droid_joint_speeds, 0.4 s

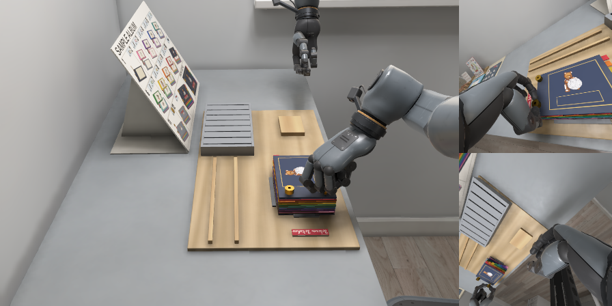R joints 38 90 -52 96 132 -71 87, 490 -330 150, -9 96 -26, 2 -26 -97, 15, tips 17 31 124, 25 63 125, 6 62 125, -13 40 66. L joints 63 53 -98 129 28 -94 133, 453 105 61, 0 0 -100, -85 -53 0, 5, tips 17 -31 107, 25 -59 109, 6 -45 63, -14 -43 56. Torso joints 672. Base. Camera 551 816 582, 10 -84 -53, -99 -11 -1

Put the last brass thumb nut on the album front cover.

[0.00, 0.00, 0.00, 0.00, 0.00, 0.00, 0.00, 0.84, 0.000, 0.000, 0.000, 0.000, 0.000, 0.000, 0.000, 0.000, 0.000, 0.000, 0.000, 0.000, -0.02, -0.01, -0.01, -0.02, -0.02, 0.01, 0.01, 1.00, 0.000, 0.000, 0.000, 0.000, 0.000, 0.000, 0.000, 0.000, 0.000, 0.000, 0.000, 0.000, 0.000, 0.000, 0.000, 0.000]
